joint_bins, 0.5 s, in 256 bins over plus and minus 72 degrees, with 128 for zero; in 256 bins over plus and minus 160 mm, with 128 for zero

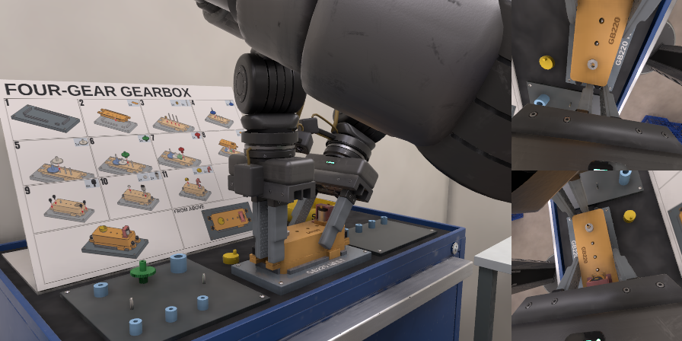R joints 95 -6 -90 78 -58 20 69, 456 194 44, -22 54 -81, 92 39 0, 53. L joints 125 42 -120 134 -68 15 111, 404 277 45, 0 0 -100, -92 -39 0, 13. Torso joints 716. Camera -103 466 229, 94 -32 -15, -32 -95 0

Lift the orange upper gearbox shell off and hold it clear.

128 128 128 129 128 128 128 103 131 129 129 128 127 132 128 45 128
